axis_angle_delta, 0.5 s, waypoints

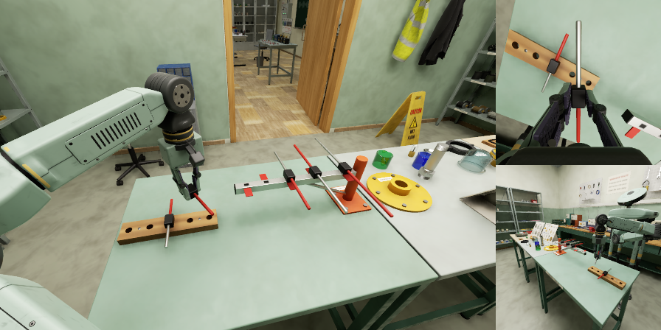R 672 79 926, 0 0 -100, 53 -85 0, 23. Base. Camera 243 -12 1295, 80 -11 -58, -14 -99 0

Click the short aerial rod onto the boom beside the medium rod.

position: 0.3 -4.8 4.2; rotation: 0.00 0.00 1.00 52.8; gripper: 0.0
base: 0.0 0.0 0.0
